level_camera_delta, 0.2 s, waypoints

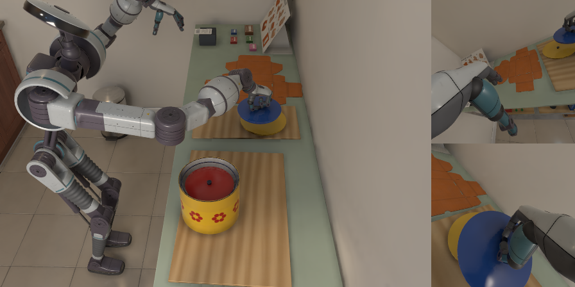R 189 1227 1644, 1 100 1, 93 -2 38, 4, tips 24 39 133, 27 72 135, 9 55 78. L -269 1003 2047, 0 100 0, -95 0 -33, 119, tips 21 14 152, 30 -130 154, 6 -130 154. Base. Camera 1373, -1 66 75, 100 2 0

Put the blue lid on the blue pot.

R478478452500504501496t502511495i502489494m500500500 L500500500500500500500
